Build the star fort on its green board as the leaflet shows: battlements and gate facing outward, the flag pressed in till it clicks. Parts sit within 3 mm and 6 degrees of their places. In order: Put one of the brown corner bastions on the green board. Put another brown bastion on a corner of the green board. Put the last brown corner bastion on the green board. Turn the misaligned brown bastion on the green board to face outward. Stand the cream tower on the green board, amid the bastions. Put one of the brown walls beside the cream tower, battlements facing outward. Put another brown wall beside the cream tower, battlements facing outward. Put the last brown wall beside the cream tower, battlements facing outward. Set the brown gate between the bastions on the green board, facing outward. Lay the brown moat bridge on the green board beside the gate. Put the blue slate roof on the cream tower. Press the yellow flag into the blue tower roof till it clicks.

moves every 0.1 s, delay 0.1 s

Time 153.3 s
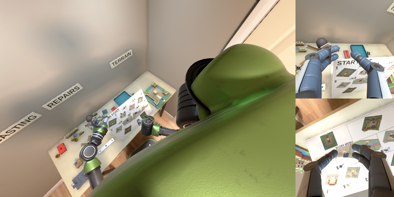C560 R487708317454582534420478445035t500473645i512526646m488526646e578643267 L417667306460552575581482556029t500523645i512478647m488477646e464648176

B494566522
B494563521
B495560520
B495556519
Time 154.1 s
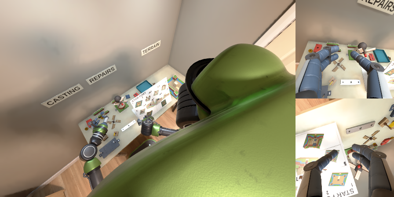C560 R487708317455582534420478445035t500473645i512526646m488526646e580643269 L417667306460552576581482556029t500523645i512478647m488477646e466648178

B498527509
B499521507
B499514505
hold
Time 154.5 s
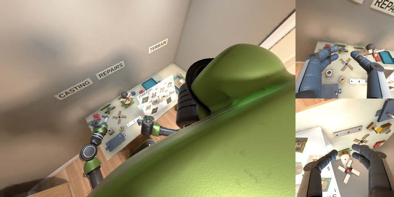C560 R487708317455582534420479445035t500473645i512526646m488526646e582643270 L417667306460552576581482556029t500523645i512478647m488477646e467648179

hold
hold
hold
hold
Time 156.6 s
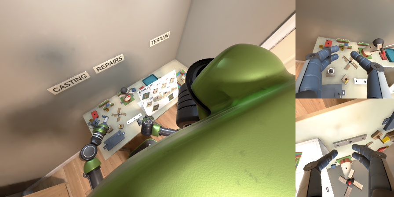C560 R487708317454582534420478445035t500473645i512526646m488526646e581643269 L417667306460552575581482556029t500523645i512478647m488477646e466648179

R480481510499488497500
R467468516498479495500
R458460520498471493500
R452457523499464491500
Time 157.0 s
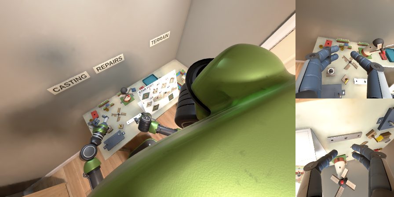C560 R478700321453585523431480430035t500473645i512526646m488526646e573647266 L417667306460552575581482556029t500523645i512478647m488477646e466648179

R450458525500460490500
R448463527502457489500
R445469529503455489500
R442477530504454489500
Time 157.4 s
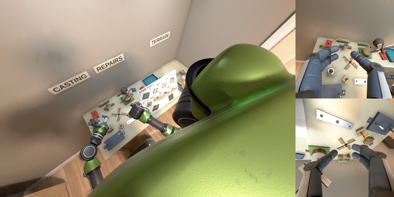C560 R461687329457590501469487406035t500473645i512526646m488526646e552654270 L417667306460552575581482556029t500523645i512478647m488477646e467648179

R439483531506453489500
R436492531507453490500
R433499531508453491500
R432509532509456492500
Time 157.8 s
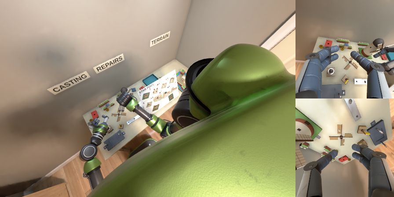C560 R440684339472595488521494402035t500473645i512526646m488526646e529655284 L417667305460552575581482556029t500523645i512478647m488477646e467648178

R431518532509459494500
R434529530507470496500
R439537528505480498500
R446543524
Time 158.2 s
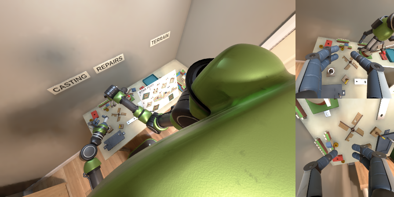C560 R418692349483598487556498417035t500473645i512526646m488526646e509651296 L417667305460552575581482556029t500523645i512478647m488477646e467648178

R452544521
R462540516501499501500
R471534512
R482527507
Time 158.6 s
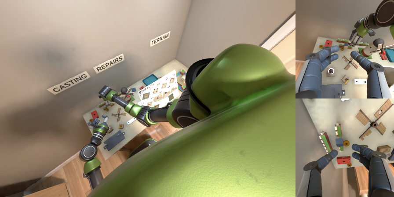C560 R403705356484598487559499419035t500473645i512526646m488526646e496644303 L417667305460552575581482556029t500523645i512478647m488477646e467648178

R491521503
R497514501
R500509500
hold
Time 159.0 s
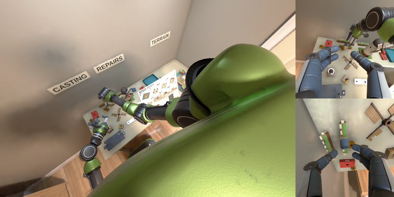C560 R401711357483598488559500419035t500473645i512526646m488526646e493642305 L417667305460552575581482556029t500523645i512478647m488477646e467648178

hold
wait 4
R502499499
hold
hold
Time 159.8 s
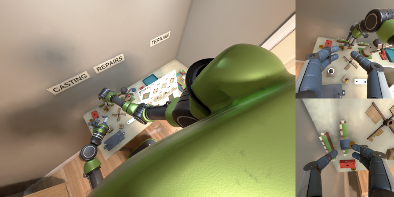C560 R401711357483598488559500419035t500473645i512526646m488526646e493642305 L417667305460552575581482556029t500523645i512478647m488477646e467648178

hold
R502504500
R502510499
R502515499
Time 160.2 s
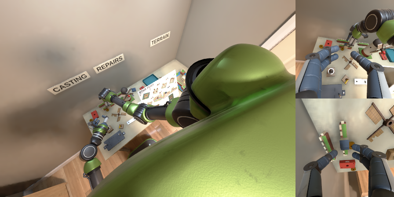C560 R401712357483598488559500419035t500473645i512526646m488526646e493642305 L417667305460552575581482556029t500523645i512478647m488477646e467648178

R502518499
R501518499
R501517499
R501514499
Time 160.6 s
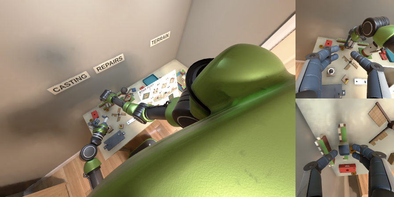C560 R401719357483598488559500419035t500473645i512526646m488526646e492641306 L417667305460552575581482556029t500523645i512478647m488477646e467648178

R501511499t500504500i500496500m500496500
Ri500497500
R501502500t500504499
Rt500502500i500498500m500498500
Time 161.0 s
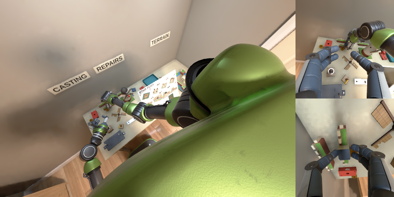C560 R401721357483598488559500419029t500477645i512523646m488523646e491640306 L417667305460552575581482556029t500523645i512478647m488477646e467648178

Rt500504500i500496500m500496500
Ri500496500m500496500
Rt500504500i500496500m500496500
Rt500501500i500499500m500499500
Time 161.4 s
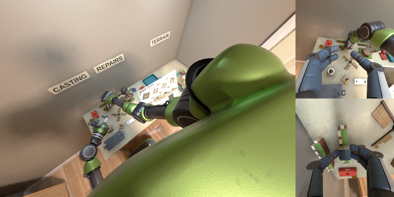C560 R401722357483598488559500419022t500480645i512519646m488519647e491640306 L417667305460552575581482556029t500523645i512478647m488477646e467648178

Rt500505498i500497499m500496499
Rt500510496i500492497m500492497
Rt500514494i500489496m500489496
hold
Rt500512496
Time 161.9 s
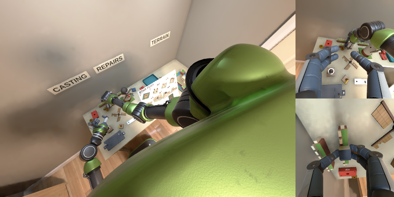C560 R401722357483598488559500419019t500482644i512519646m488518646e491640306 L417667305460552575581482556029t500523645i512478647m488477646e467648178

Rm500489496
hold
hold
R501487500501501499500 L498504504497505506500
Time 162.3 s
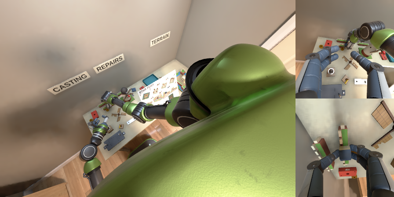C560 R401722357483598488559500419019t500482644i512519646m488518646e491640306 L417667305460552575581482556029t500523645i512478647m488477646e467648178

R502472501501501498500 L494510510494510513500
R505453505503502495500 L488517517490517523500
R510440510505503493500 L484522521488522529500
R513431514508504491500 L482525524486526532500
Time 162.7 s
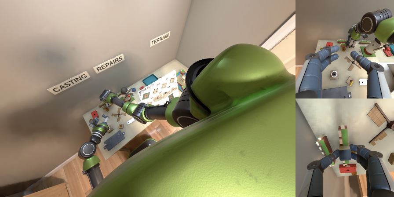C560 R402712358486599490558500418019t500482644i512519646m488518646e493642305 L414671309461551577589500546029t500523645i512478647m488477646e464651186

R516428516510504490500 L481525525486528533500
R519428518511505491500 L480525525486530533500
R523429520512506492500 L480525524487531533500
R529434524511508494500 L480524523489531532500
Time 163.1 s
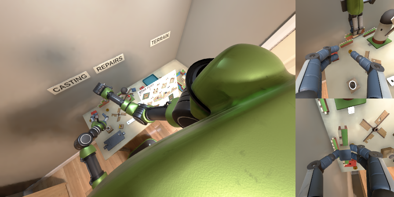C560 R407689364496600502554504416019t500482644i512519646m488518646e493642304 L408679317467549581591540513029t500523645i512478647m488477646e456655200

R535440529509510497500 L480523523490532532500
R542450536506512502500 L480522524491533532500
R548460542504514506500 L479521524492533532500
R553472546502516509500 L479521524494534532500
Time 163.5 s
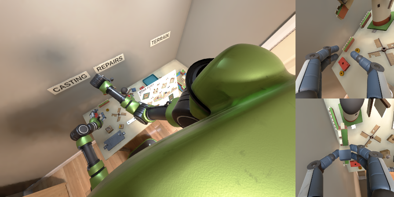C560 R419670374498599512544511411019t500482644i512519646m488518646e497643306 L401687325480548585568569476029t500523645i512478647m488477646e448656212

R555482549501516511500 L479521523495534531500
R558494547499516512500 L479520523497535531500
R560505544499516511500 L479519522498535531500
R561518537497514509500 L480518522499535531500
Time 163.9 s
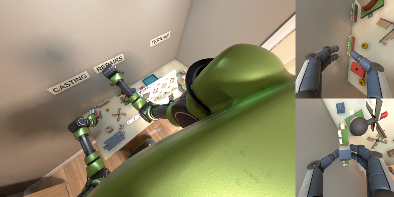C560 R434665388489599513527516405019t500482644i512518646m488518646e503645309 L395694332495548587532584455029t500523645i512478647m488477646e442655221

R561530528495512507500 L480518522500535531500
R559541519493510505500 L480518522501535531500
R556548511492508504500 L480518521502535531500
R554552505492507503500 L480517520502535531500
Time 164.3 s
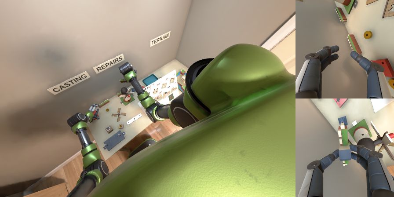C561 R456675399482598509510511401019t500482644i512518646m488518646e516649308 L387701341516550585475585454029t500523645i512478647m488477646e433652233

R552552502492505502500 L480517520502535531500
R546546500493504501500 L481516520502535531500
R538538500495503501500 L482516519502534531500
R524524499497502500500 L485516516501531527500
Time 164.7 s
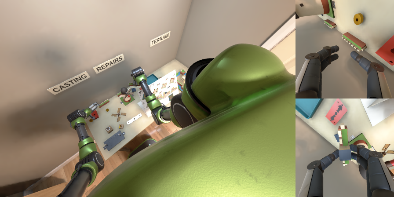C561 R471690400479598502505503400019t500482644i512518646m488518646e522651305 L382706347529555578437573472029t500523645i512478647m488477646e427648239

R512512499 L488515512501525523500
L492513507501517515500
L496512503501510509500
L498508500500505505500
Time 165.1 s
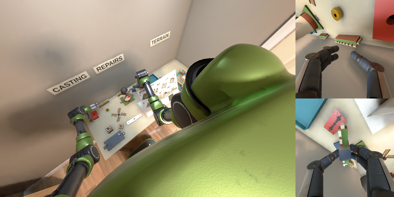C561 R477697400479598500503500400019t500482644i512518646m488518646e524652304 L377711352536563569415552497029t500523645i512478647m488477646e422644246

L500506499500502502500
hold
hold
hold
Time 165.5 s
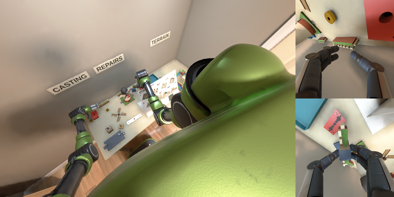C561 R477697400479598500503500400019t500482644i512518646m488518646e524652304 L377714352537564567413549501029t500523645i512478647m488477646e421643248

hold
hold
L501498499
hold
R500498499 L501498498
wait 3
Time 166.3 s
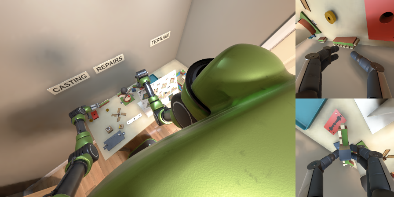C561 R476696400479598500503500400019t500482644i512518646m488518646e524652304 L377714352537564567413549500029t500523645i512478647m488477646e421643248

L498501501
L496504502
L496509504
L497513503
L499516502
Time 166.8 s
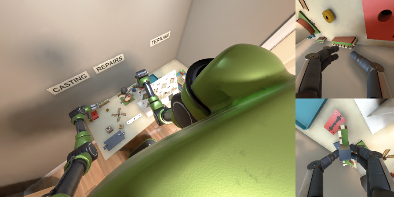C561 R476696400479598500503500400019t500482644i512518646m488518646e524652304 L376716353537564567413549501029t500523645i512478647m488477646e419641251

L500516502
L502514501
L503510501
L504506501
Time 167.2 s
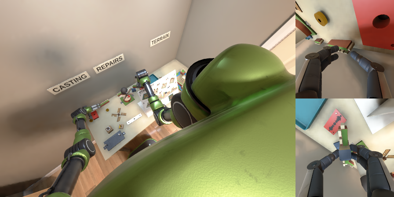C561 R476696400479598500503500400019t500482644i512518646m488518646e524652304 L376721354537564567413549501029t500523645i512478647m488477646e417638254

L505502502
L505500500
L505499497
L507499493
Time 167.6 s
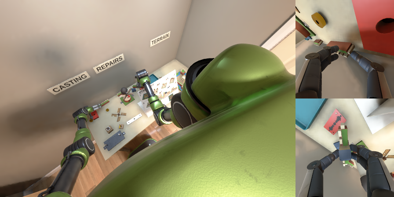C561 R476696400479598500503500400019t500482644i512518646m488518646e524652304 L377722355537564567413549501029t500523645i512478647m488477646e417638255

L508499490
L510499488
L512498487
L513499487
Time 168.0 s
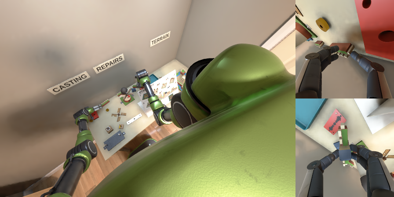C561 R476696400479598500503500400019t500482644i512518646m488518646e524652304 L380723352537564567413549500029t500523645i512478647m488477646e421642249

L514499488501500500500
L512499490
L510499491
L507499494
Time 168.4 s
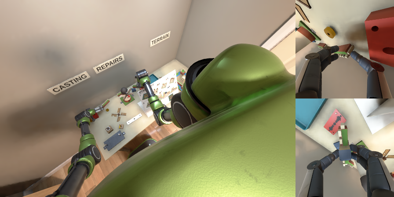C561 R476696400479598500503500400019t500482644i512518646m488518646e524652304 L383722349537564568413549501029t500523645i512478647m488477646e424645245

L505499495
L502497496
L499495496
L498490497
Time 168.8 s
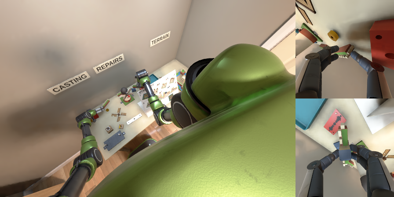C561 R476696400479598500503500400019t500482644i512518646m488518646e524652304 L385722347537564568413549501029t500523645i512478647m488477646e426647243

L498485498
L499482498
L500480499499501501500
L501484502496505505500
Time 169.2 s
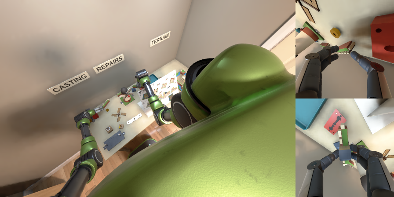C561 R476696400479598500503500400019t500482644i512518646m488518646e524652304 L384718347536564568413549501029t500523645i512478647m488477646e427648241

L502489505492511510500
L503492509487518518500
L504493511483523524500
L505493513482527529500
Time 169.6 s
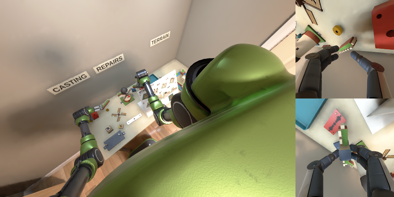C560 R476696400480598500503500400019t500482644i512518646m488518646e524652304 L385714349536575556408538508029t500523645i512478647m488477646e427646246

L505494512482528530500
Rt500511497i500489496m500488496 L505495510485525528500
L504496509489520524500
L503500505493514518500
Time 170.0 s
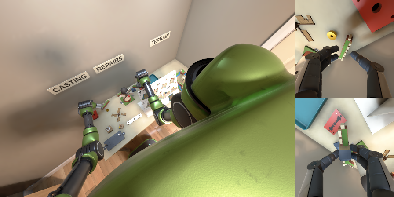C561 R476696400479598500503500400019t500482645i512518646m488518646e524652304 L386713352521593530406510532029t500523645i512478647m488477646e429643253

R500499498 L502503503496509511500
L501505501498505506500
L500505500
L500503499
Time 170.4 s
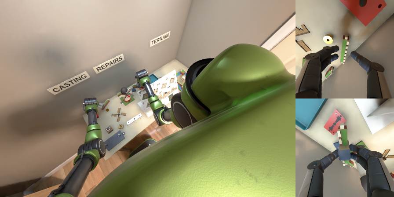C561 R476696400479598500503500400019t500482645i512518646m488517646e524652304 L386714353511597523409500542029t500523645i512478647m488477646e430642255

hold
hold
L501504499499501500500
L501509499498502501500
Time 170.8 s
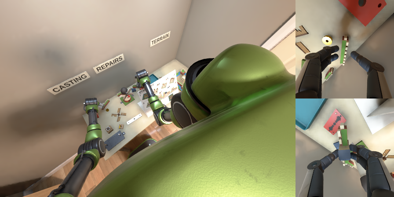C561 R476696400479598500503500400019t500482645i512518646m488517646e524652304 L386715353511597523409500542029t500523645i512478647m488477646e430642255

L501515499497503501500
L501517499497503502500
L501518499
L501517499498501501500
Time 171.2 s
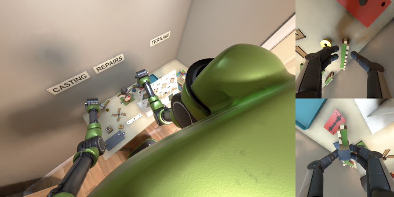C561 R476696400479598500503500400019t500482645i512518646m488517646e524652304 L387720353510598520411500545029t500523645i512478647m488477646e429640257

L500514499
L500509499t500496500i500504500m500504500
Lt500495500i500505500m500510500
Lt500495500i500505500m500506500
